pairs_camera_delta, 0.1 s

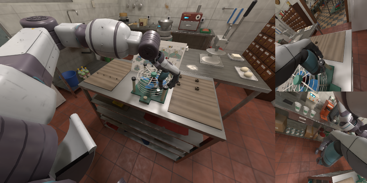R 638 196 104, 0 71 71, -76 45 -46, 36, tips 21 30 153, 30 86 155, 6 86 155. L 165 -32 533, 0 71 70, -97 17 -18, 34, tips 21 -31 153, 30 -85 154, 6 -85 154. Base. Head 45 45. Camera 496, 0 -71 -70

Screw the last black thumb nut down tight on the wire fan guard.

R: position x=+0 y=+0 z=+0 grip=+1 thumb thumb_x=-1 thumb_y=+0 thumb_z=+0 index index_x=+0 index_y=+0 index_z=+0 middle middle_x=+0 middle_y=+0 middle_z=+0 | L: position x=+2 y=+0 z=+0 rotation rx=+0.5 ry=-13.6 rz=-13.3 grip=+1 thumb thumb_x=+0 thumb_y=+0 thumb_z=+0 index index_x=+0 index_y=-1 index_z=+0 middle middle_x=+0 middle_y=+0 middle_z=+0 | base forward=+0 left=+0 turn_left=+0.0 | head pan=-0.1 tilt=+0.0
